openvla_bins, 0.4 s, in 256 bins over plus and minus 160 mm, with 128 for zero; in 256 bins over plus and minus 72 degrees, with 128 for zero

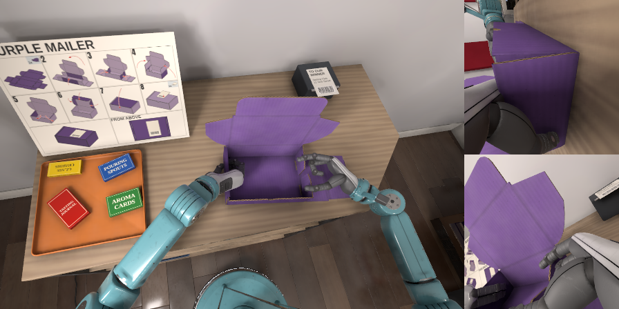R 203 53 683, -99 14 3, -12 -92 36, 48, tips 26 4 125, 18 89 126, 6 44 73. L -17 31 714, -11 -44 89, -99 4 -11, 6, tips 19 -35 123, 21 -55 122, 4 -57 122. Base. Camera 694, 8 -41 -91

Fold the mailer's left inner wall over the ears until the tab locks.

128 128 128 128 128 128 133 128 128 128 128 128 128 128 128 128 128 127 127 123 128 128 1 129 134 131 129 127 129 128 128 128 128 128 128
